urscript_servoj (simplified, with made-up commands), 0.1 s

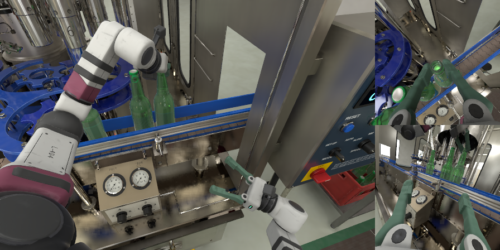R joints 35 -9 23 -76 81 -127, 461 107 1084, 2 98 19, 100 -2 0, 100. L joints 43 56 91 -145 88 27, 596 398 1281, 72 26 -65, 34 -94 0, 24. Torso joints 933. Head 29 43. Camera 126 41 1591, 64 35 -68, 48 -88 0
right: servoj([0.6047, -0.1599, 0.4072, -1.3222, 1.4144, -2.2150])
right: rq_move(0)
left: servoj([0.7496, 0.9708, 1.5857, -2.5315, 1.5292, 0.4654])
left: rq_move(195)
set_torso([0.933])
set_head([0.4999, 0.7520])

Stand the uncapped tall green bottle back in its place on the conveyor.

right: servoj([0.5880, -0.1524, 0.4316, -1.3386, 1.4029, -2.2033])
left: servoj([0.7522, 0.9663, 1.5882, -2.5357, 1.5349, 0.4663])
left: rq_move(123)
set_head([0.5013, 0.7506])
